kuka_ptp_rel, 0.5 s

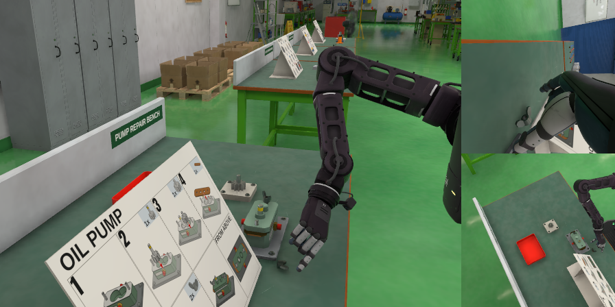R joints 110 15 -136 125 -1 -28 59, 406 82 885, 57 16 -81, -26 96 0, 59, tips 13 -9 104, 13 88 104, 5 36 64, -8 34 54, -18 33 49. Torso joints 624. Base. Camera 353 841 1375, 23 -91 -34, -97 -25 1

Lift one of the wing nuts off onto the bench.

PTP_REL {A1 -2.34, A2 1.72, A3 0.72, A4 -1.99, A5 -2.45, A6 2.89, A7 -0.58}
GRIP(34.6)
SET_thumb({thumb_x 0.4, thumb_y 19.8, thumb_z -11.4})
SET_index({index_x 0.0, index_y -18.6, index_z -11.9})
SET_ring({ring_x -0.1, ring_y -1.1, ring_z 0.6})
